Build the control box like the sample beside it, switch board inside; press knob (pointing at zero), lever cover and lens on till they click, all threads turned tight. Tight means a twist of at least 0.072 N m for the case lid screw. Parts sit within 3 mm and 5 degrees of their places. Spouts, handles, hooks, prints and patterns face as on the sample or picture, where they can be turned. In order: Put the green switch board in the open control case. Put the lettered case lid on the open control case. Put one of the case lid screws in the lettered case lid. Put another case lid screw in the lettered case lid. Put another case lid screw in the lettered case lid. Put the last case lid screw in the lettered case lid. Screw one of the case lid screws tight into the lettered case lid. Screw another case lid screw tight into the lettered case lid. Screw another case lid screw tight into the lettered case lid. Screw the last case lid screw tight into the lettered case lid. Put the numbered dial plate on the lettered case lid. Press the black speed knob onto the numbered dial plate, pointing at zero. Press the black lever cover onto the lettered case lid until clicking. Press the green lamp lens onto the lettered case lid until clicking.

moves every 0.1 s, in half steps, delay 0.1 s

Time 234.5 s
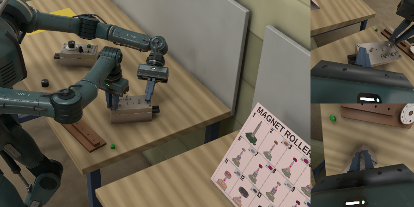C539 R468794606500600500413500550012e442735536 L498792616482554418402501522000e438761690

R501502502500500500497
hold
hold
hold
R502502499500546500500
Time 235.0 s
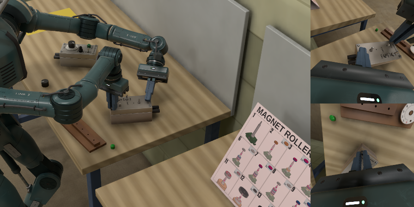C539 R468794606500600500413500550008e442735536 L498792616482554418402501522000e438761690

R502502499500592500500
R502502499500612500500
R502502499500612500500
R502502499498612501500
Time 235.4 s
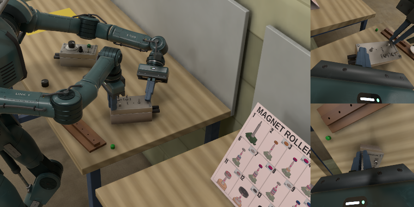C539 R468794606500600500461500592008e442735536 L498792616482554418402501522000e438761690

R502502499498612501500
R502502499500612500500
R502502499500612500500
R502502499498612501500
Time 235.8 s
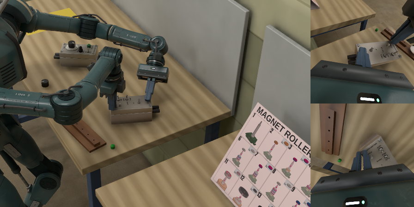C539 R468794606500600500541500591008e441736536 L498792616482554418402501522000e438761690

R501502502498612501500
R501502502497612499500
R501502502499612498500
R500502500500612500500
